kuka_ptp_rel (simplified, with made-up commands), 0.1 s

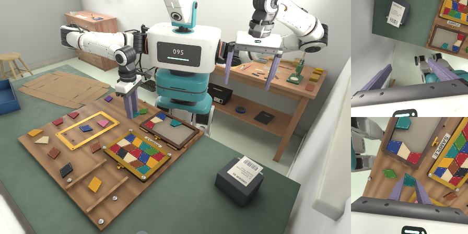R joints 108 40 -98 118 -76 87 -10, 376 -139 64, 0 -1 -100, 100 -5 0, 38. L joints 142 62 -102 109 126 -114 53, 330 300 261, 0 0 -100, 0 -100 0, 128. Torso joints 345. Base. Camera 1022 230 602, -76 -21 -61, -27 96 2

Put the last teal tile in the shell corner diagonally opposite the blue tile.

R: PTP_REL {A1 -0.75, A2 -2.77, A3 0.75, A4 -2.24, A5 -0.03, A6 0.35, A7 -8.93}
R: GRIP(35.2)
L: PTP_REL {A1 -0.04, A2 0.09, A3 -0.03, A4 0.07, A5 -0.06, A6 0.05, A7 -0.04}
